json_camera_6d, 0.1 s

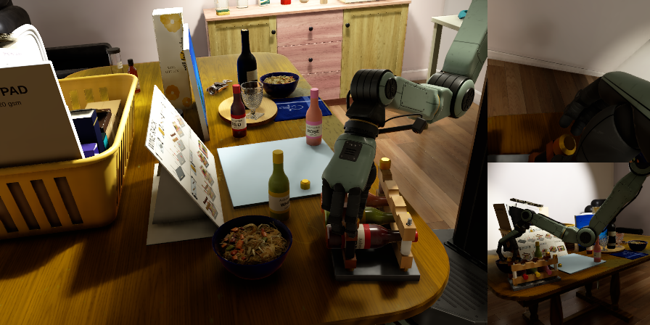R 212 113 864, 6 89 46, -56 41 -72, 38, tips 19 28 148, 31 85 150, 8 85 150, -14 48 79. Base. Camera 666, -6 -88 -47
{"arm": {"position": [0.212, 0.113, 0.864], "rotation": [0.828, 0.213, -0.519, -0.558, 0.411, -0.721], "gripper": 0.038, "thumb": [0.019, 0.028, 0.148], "index": [0.031, 0.085, 0.150], "middle": [0.008, 0.085, 0.150], "ring": [-0.014, 0.048, 0.079]}, "base": [0.000, 0.000, 0.000]}

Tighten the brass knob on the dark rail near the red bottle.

{"arm": {"position": [0.208, 0.119, 0.849], "rotation": [0.828, 0.214, -0.518, -0.558, 0.410, -0.722], "gripper": 0.039, "thumb": [0.019, 0.028, 0.148], "index": [0.031, 0.085, 0.150], "middle": [0.008, 0.086, 0.150], "ring": [-0.014, 0.048, 0.079]}, "base": [0.000, 0.000, 0.000]}
